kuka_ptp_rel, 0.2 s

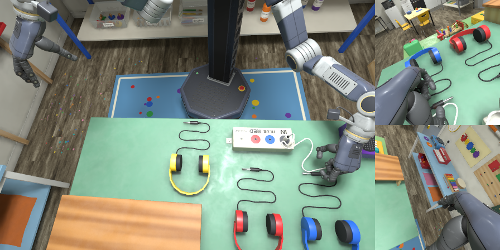R joints -27 96 45 56 -67 -92 2, 654 -194 367, 0 0 -100, 91 -41 0, 96, tips 15 -12 123, 21 106 124, 4 106 125, -13 107 122, -28 104 102. L joints 66 48 -22 62 46 -76 -18, 502 577 69, 14 -26 -96, -93 -36 -4, 21, tips 16 -22 106, 17 -72 108, 6 -44 74, -10 -40 66, -22 -39 59. Torso joints 521. Base. Camera 786 325 765, -31 -27 -91, -45 89 -11

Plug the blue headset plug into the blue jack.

L: PTP_REL {A1 -0.92, A2 3.17, A3 3.33, A4 -12.35, A5 5.88, A6 1.34, A7 -4.27}
L: GRIP(21.7)
